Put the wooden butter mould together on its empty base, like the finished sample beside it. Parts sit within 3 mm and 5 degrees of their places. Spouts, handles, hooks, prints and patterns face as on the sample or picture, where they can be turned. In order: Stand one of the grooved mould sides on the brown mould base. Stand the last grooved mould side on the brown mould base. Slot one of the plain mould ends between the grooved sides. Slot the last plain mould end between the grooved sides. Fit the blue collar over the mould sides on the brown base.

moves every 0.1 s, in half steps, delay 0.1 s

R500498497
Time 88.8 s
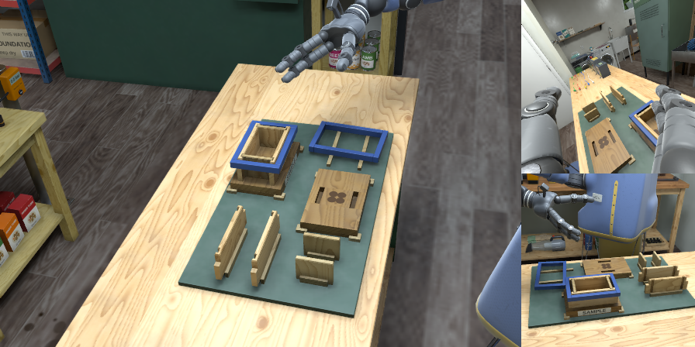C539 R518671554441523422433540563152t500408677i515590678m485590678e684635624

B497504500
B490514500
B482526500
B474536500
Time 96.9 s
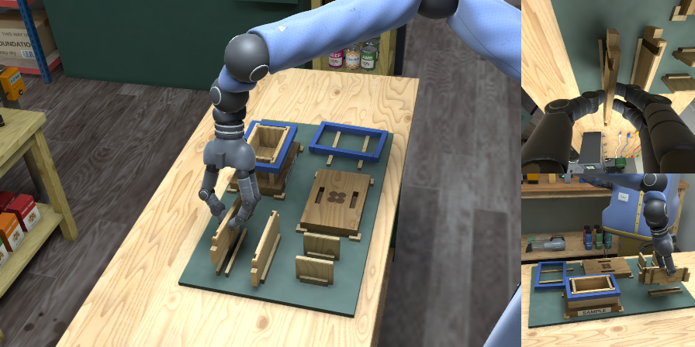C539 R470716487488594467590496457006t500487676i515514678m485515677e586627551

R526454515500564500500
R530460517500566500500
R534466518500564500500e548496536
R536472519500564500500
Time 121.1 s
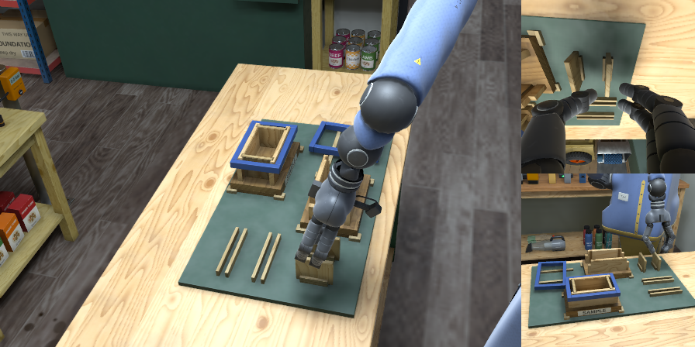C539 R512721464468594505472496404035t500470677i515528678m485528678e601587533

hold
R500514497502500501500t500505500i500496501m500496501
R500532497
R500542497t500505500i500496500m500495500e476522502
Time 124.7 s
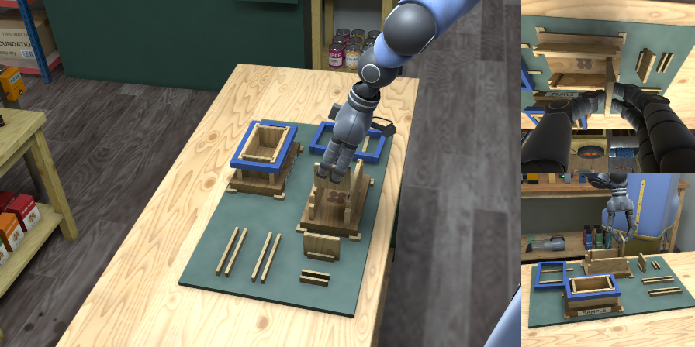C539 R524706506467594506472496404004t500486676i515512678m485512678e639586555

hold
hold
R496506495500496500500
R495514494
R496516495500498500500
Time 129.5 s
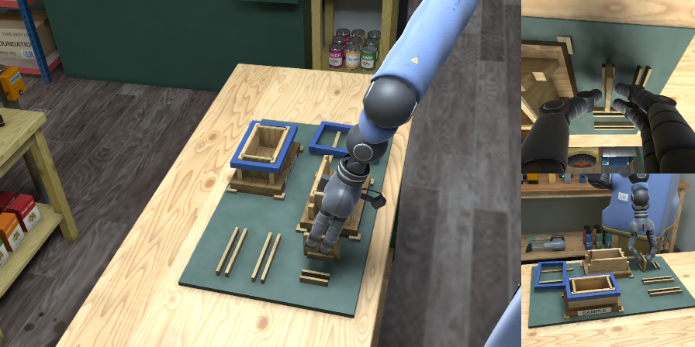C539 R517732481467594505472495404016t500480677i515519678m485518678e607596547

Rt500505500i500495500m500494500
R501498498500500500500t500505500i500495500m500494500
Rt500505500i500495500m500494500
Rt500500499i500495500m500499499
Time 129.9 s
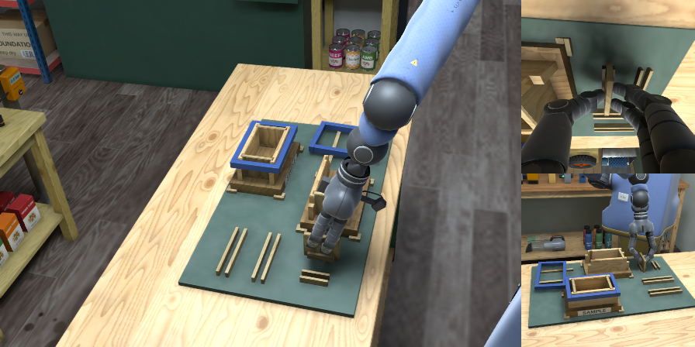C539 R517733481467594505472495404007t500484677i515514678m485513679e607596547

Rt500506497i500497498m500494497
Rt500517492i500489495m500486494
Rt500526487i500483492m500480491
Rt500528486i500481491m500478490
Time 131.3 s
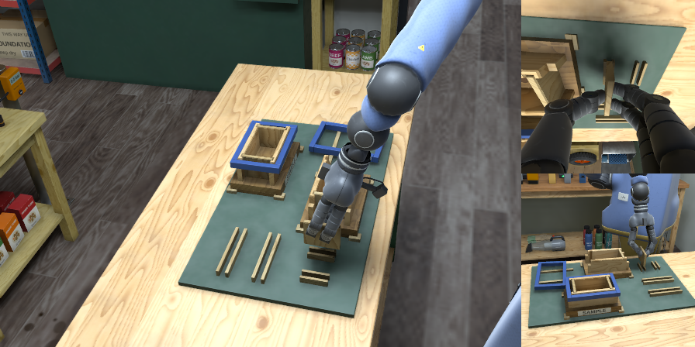C539 R517720482467594505472495404004t500486676i515512678m485512678e617588546

R517428565e584480528
R522446581e585494536
R524466588e582506541
R526484592e576514542
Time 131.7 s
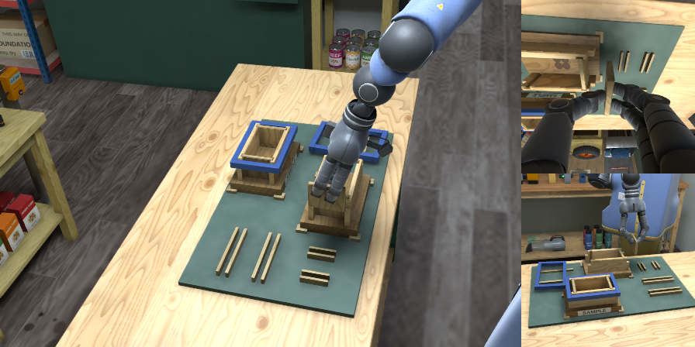C539 R521707495467594505472495404004t500486676i515512678m485512678e632585551

R527492595e571518543
R527496598e569522541
R527500595e565524536
R526502589501502498500e561524533
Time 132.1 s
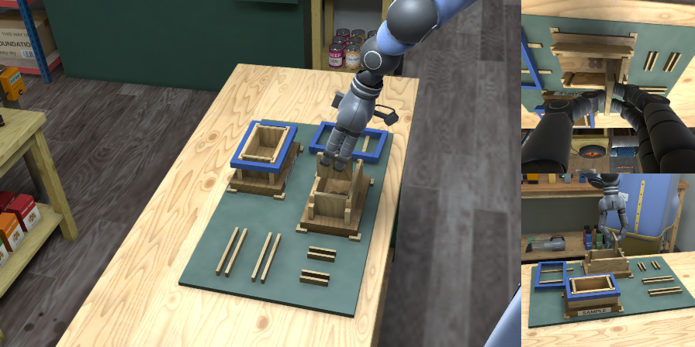C539 R527705517467594504472495404004t500486676i515512678m485512678e648588560

R521500576e548520526
R517500558e536516519
R511500536e523512512
R504502518e514508508
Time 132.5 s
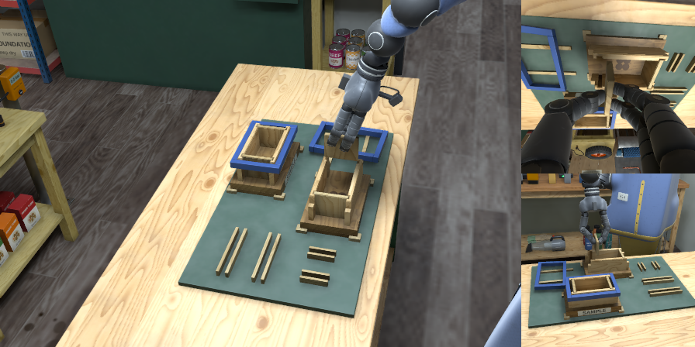C539 R533705535467594505471495404004t500486676i515512678m485512678e661593565

R501500506
hold
hold
hold
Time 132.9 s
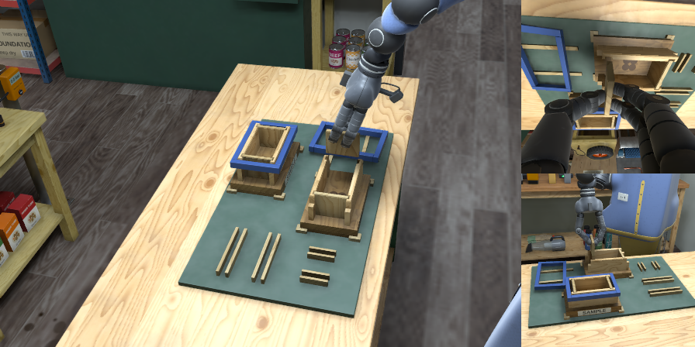C539 R533706537468594505471495404004t500486676i515512678m485512678e661593565

hold
hold
hold
R499496494
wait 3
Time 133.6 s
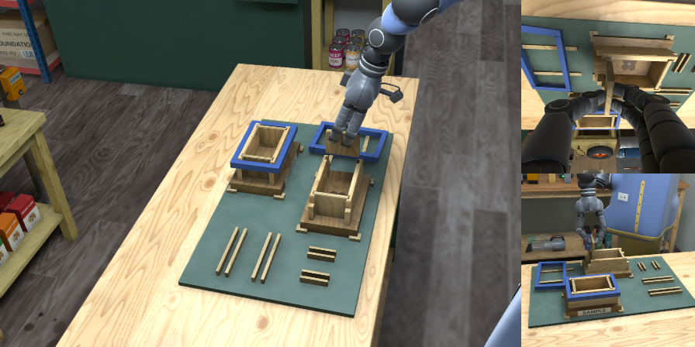C539 R533706537468594505471495404004t500486676i515512678m485512678e661593565

R500506497500496500500
R500514497503494500500
R500516497503496500500
R500514497500498500500
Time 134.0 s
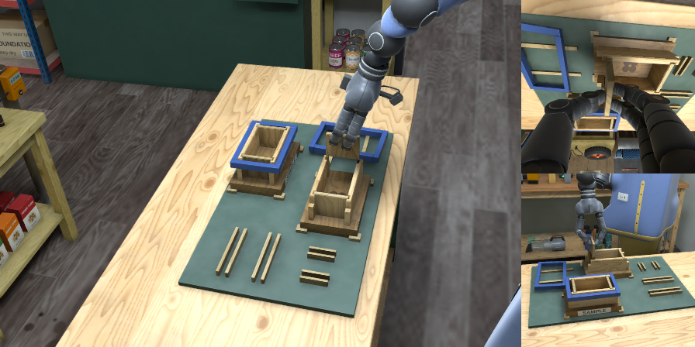C539 R533709537468594505474496403004t500486676i515512678m485512678e660594566

R500512497
R501512498
R500518497
R500524497
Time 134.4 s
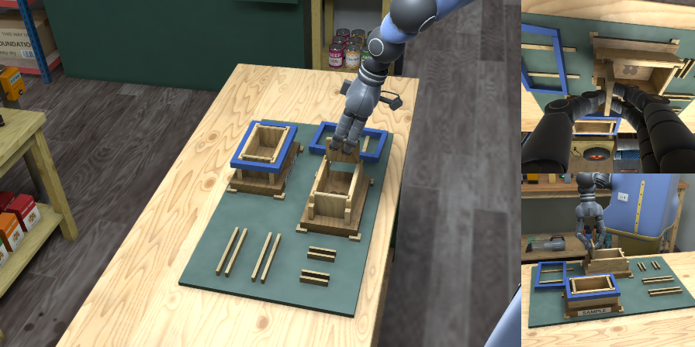C539 R533712537467594505474496403004t500486676i515512678m485512678e659596568

R500530497e490514510
R500534497e488516509
R500536497e488522513
R500536497e489524514
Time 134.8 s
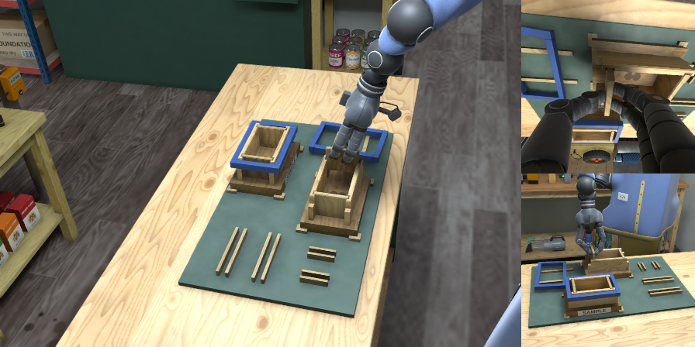C539 R533719537468595505474496403004t500486676i515512678m485512678e657598569

R500528497
R501520496
R502514497
R501510498
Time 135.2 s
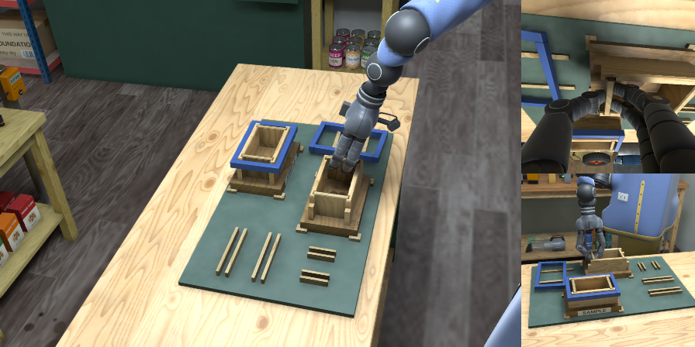C539 R533725537467594505474496403004t500486676i515512678m485512678e654602571

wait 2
R500500497t500513494i500489495m500488495
R500498497t500499500i500499500m500499500
Rt500499500i500501500m500501500
R500494497t500498500i500503500m500503500
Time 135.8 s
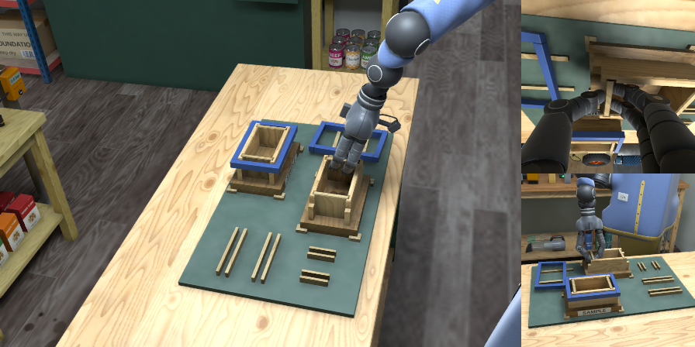C539 R533726537467594504474496403007t500484676i515513678m485513678e654603571

R500484497t500497500i500504500m500504500
R498472499t500492500i500508500m500509500
R501454508t500484500i500516500m500516500e522480491
R506442522502502501500t500478500i500522500m500522500
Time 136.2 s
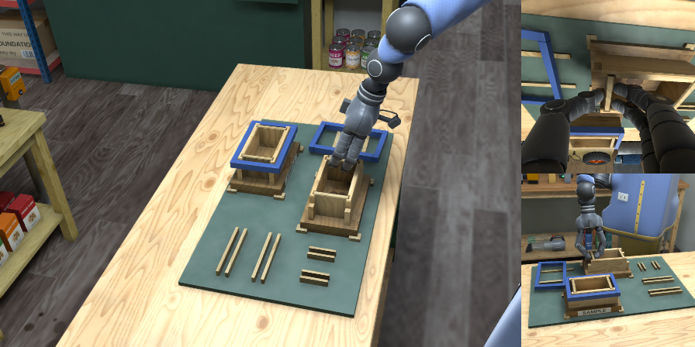C539 R533720538467594505474496403024t500476677i515522678m485522678e657600570

R512446551503504500500t500475500i500526500m500526500
R517462578503504500500t500474500i500527500m500527500
R520478594503506500500t500473500i500528500m500528499e550508510
R521490596503506500500t500473500i500528500m500528499e543512509
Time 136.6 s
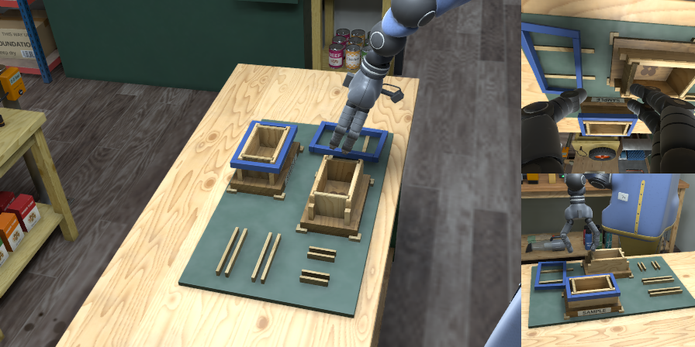C539 R536712551467594507472497404079t500448677i515550678m485550679e665598570

R519504592504506501500t500474500i500524500m500525500e535518513
R519518589504506501500t500481500i500518500m500522500e528526519
R517542580506506499500t500489500i500514500e516534522
R515560564506506499500t500493499i500508499e506540525
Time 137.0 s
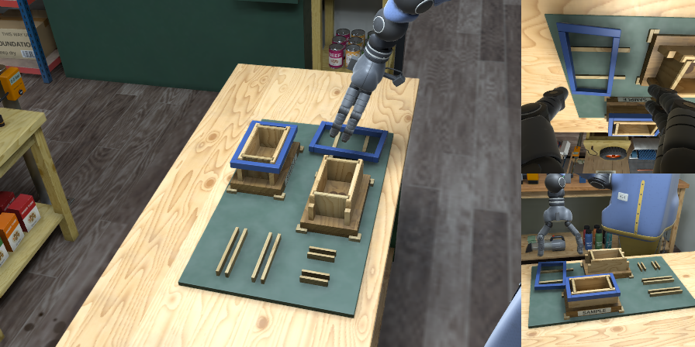C539 R541717573468594510467499405143t500417677i515581679m485583678e673604574

R509562539504506501500t500495499e498538523
R504552515t500497500e493532520
R502536504t500499500e493524512
R501520498t500501500
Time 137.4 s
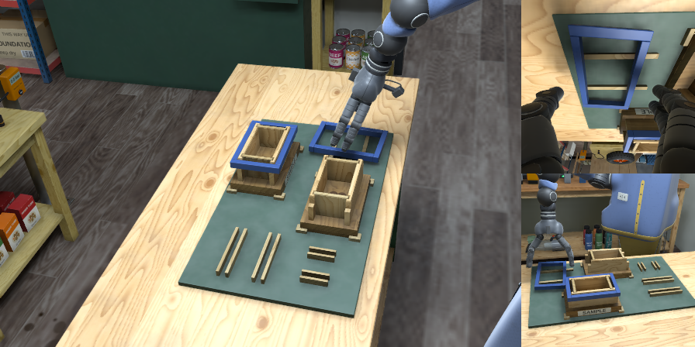C539 R543728580468594513465501406150t500412677i515585678m485585678e673610577

R501506496
hold
hold
R498512499t500505500i500494500m500496500
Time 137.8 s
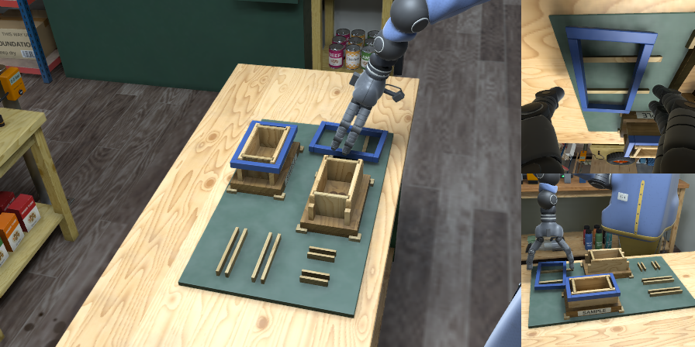C539 R543730580468594513465501406149t500414676i515585678m485585678e673610578

R498526499
R498536499t500505500i500495500m500496499
R501536498t500503500i500495500m500496499
R501528498t500502500i500495500m500496500
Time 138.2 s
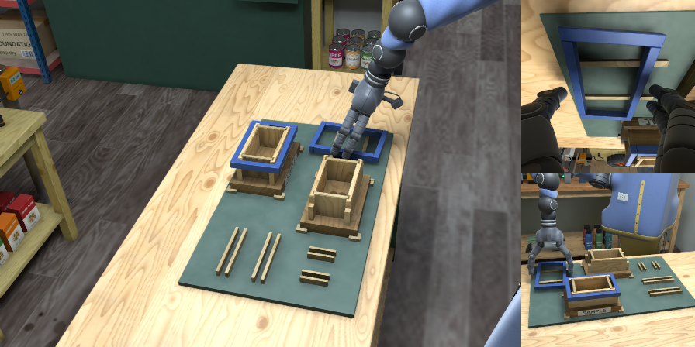C539 R543736580468594513465501406138t500419677i515578678m485580678e671614579

R501518496t500502500i500495500m500495500e497512508
R501510496t500503500i500495500m500494500e498506503
Rt500503500i500494500
Rt500504500i500494500m500495500
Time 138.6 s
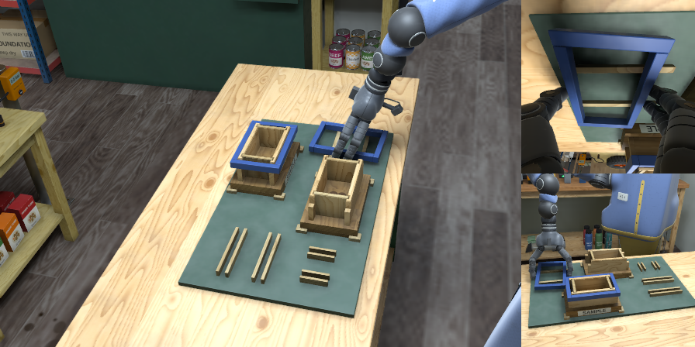C539 R543740580468594512465500406128t500423677i515573677m485573678e670616580

Rt500503500i500493501m500494500
Rt500503500i500493501m500494500
Rt500503500i500492501m500499500
Rt500499500
hold
Ri500492501
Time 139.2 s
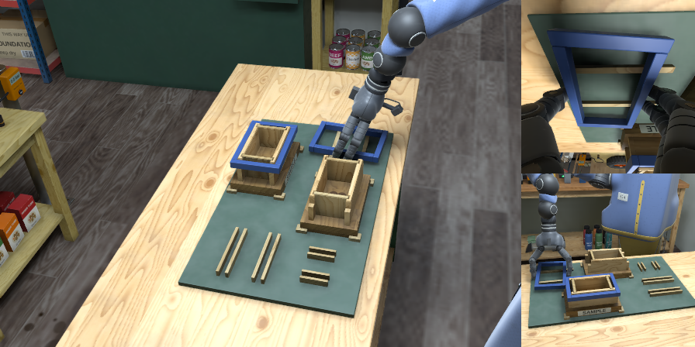C539 R543740580467594512465500406123t500425677i515570677m485570678e670616580

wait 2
Ri500493501
R500498500
R500488500i500493501
R500472497503502500500t500509501m500494501
R499448492502508501500t500522501i500487501m500485501
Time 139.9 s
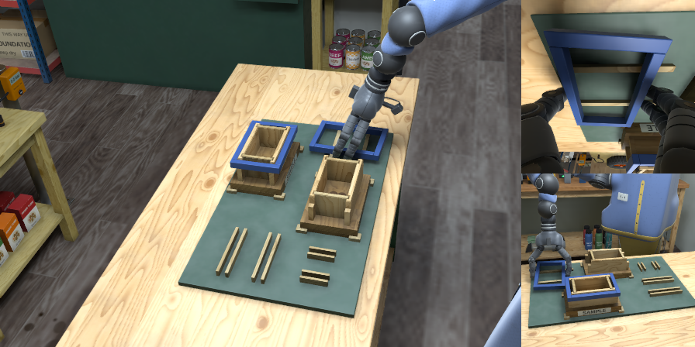C539 R543738580468594513464500407121t500424677i515567678m485569678e671615580

R496430485500518500500t500534501i500478501m500477501e499464482
R493420472501536498500t500534500i500474500m500476500e479450472
R487420458501552498500t500535500i500473500m500474500e456444465
R483432440500560500500e438442459
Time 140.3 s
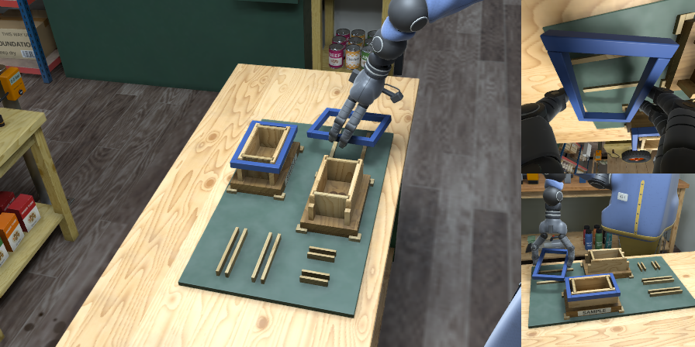C539 R542722575471594520442500419117t500428677i515567678m485567678e667604574

R481444426500562500500i500472500e422444454
R479460414500562500500e406452452
R475472409500562500500e395460450
R475486406501562498500e388470446
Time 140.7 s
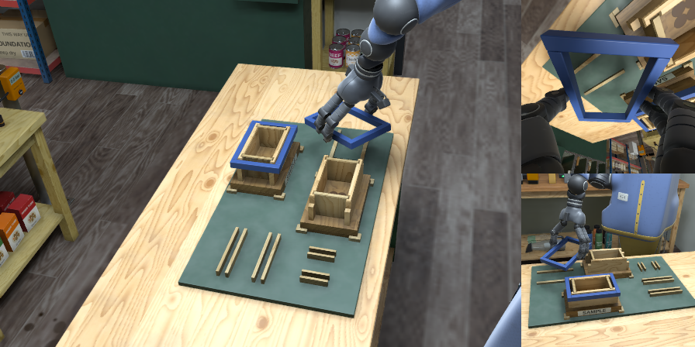C539 R538714560481593530414499449117t500428677i515567678m485567678e654595566

R475494406498562499500e387480444
R475498406498562499500e392486444
R476498408500560500500e395478430
R477502410500558500500e405460410
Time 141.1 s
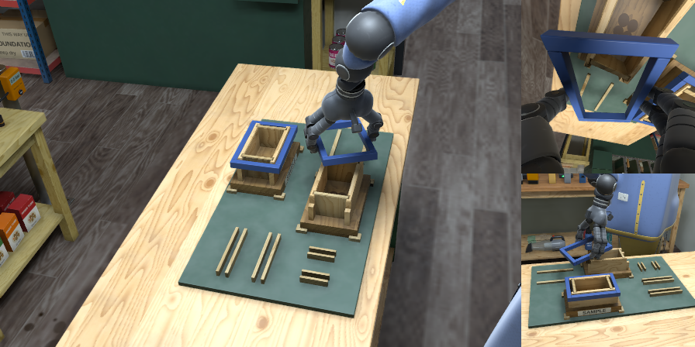C539 R532713538498594535400498500117t500428677i515567678m485567678e624587549

R478504416500552500500e419458405
R483506430500536500500e439480435
R486510445497518500500e460502470
R494512468497508500500
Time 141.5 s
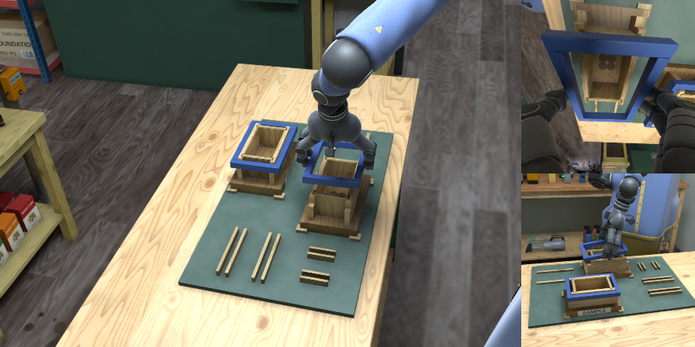C539 R528715523508594534404498528117t500428677i515567678m485567678e609582534

R498510483
hold
R498498496
R498496496
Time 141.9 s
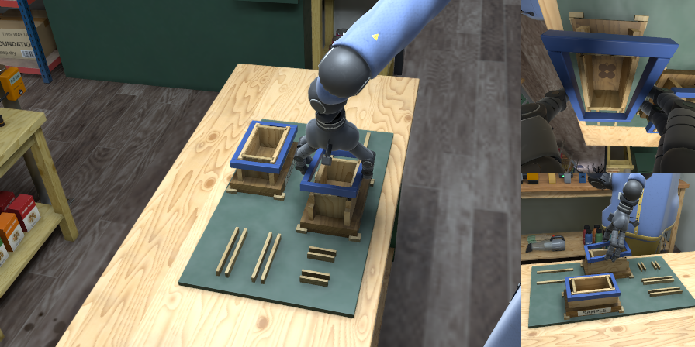C539 R528717521508594533404498529117t500428677i515567678m485567678e608583533

hold
hold
R501500496508498499500
R502502494517498498500
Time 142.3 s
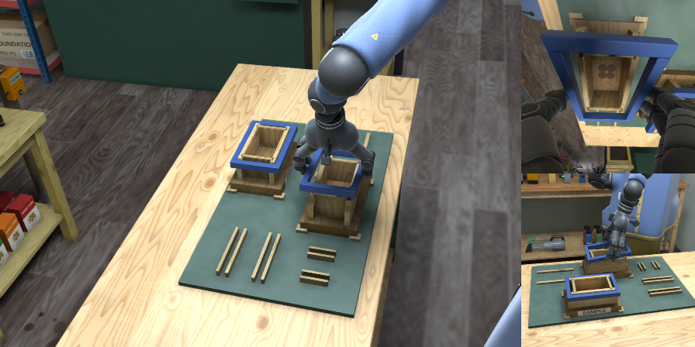C539 R528717521508593535404498529117t500428677i515567678m485567678e606582532

R499502492520498497500e462486447
R499502492517498498500e465482439
R502506494e477484453
R502508497503500500500e489490472
